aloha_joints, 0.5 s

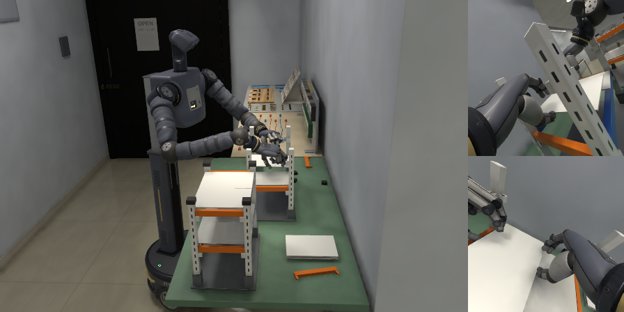R joints 42 43 -29 84 71 -55 -4, 659 -251 201, 15 32 -94, 89 36 27, 40, tips 15 20 124, 24 74 125, 7 74 125, -10 40 66, -21 39 60. L joints 43 14 -61 94 -3 -30 53, 599 -128 213, 49 -52 -70, -59 39 -71, 40, tips 15 -19 124, 23 -74 125, 6 -74 125, -10 -40 66, -22 -39 60. Torso joints 769. Base. Camera 1240 -1860 903, -41 84 -36, 90 42 -4
[0.745, 0.251, -1.066, 1.648, -0.054, -0.517, 0.925, 0.41, 0.015, -0.019, 0.124, 0.023, -0.074, 0.125, 0.006, -0.074, 0.125, -0.010, -0.040, 0.066, -0.022, -0.039, 0.060, 0.735, 0.744, -0.515, 1.473, 1.232, -0.956, -0.076, 0.41, 0.015, 0.020, 0.124, 0.024, 0.074, 0.125, 0.007, 0.074, 0.125, -0.010, 0.040, 0.066, -0.021, 0.039, 0.060, 0.769, 0.000, 0.000, 0.000]

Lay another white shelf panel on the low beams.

[0.786, 0.277, -1.139, 1.691, -0.049, -0.650, 0.892, 0.26, 0.020, -0.027, 0.123, 0.023, -0.073, 0.126, 0.006, -0.074, 0.125, -0.010, -0.040, 0.066, -0.021, -0.039, 0.060, 0.688, 0.743, -0.569, 1.614, 1.007, -0.886, -0.004, 0.40, 0.022, 0.021, 0.124, 0.024, 0.074, 0.125, 0.007, 0.075, 0.125, -0.010, 0.040, 0.066, -0.021, 0.039, 0.060, 0.770, 0.000, 0.000, 0.000]
